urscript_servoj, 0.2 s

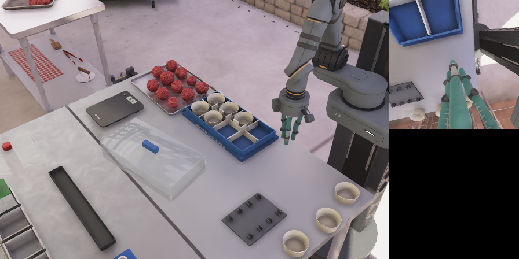R joints 86 -98 16 135 -10 34 65, 321 -107 97, 0 -1 -100, -87 -50 1, 26. Torso joints 785. Base. Camera 1218 541 1092, -44 -60 -66, -78 62 -5
servoj([1.5053, -1.7137, 0.2734, 2.3622, -0.1714, 0.5889, 1.1272])
rq_move(204)
set_torso([0.785])
set_base([0.000, 0.000, 0.0000])

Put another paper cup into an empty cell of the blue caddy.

servoj([1.4465, -1.8457, 0.2979, 2.3348, -0.1433, 0.5918, 1.2925])
set_base([0.000, 0.000, 0.0001])
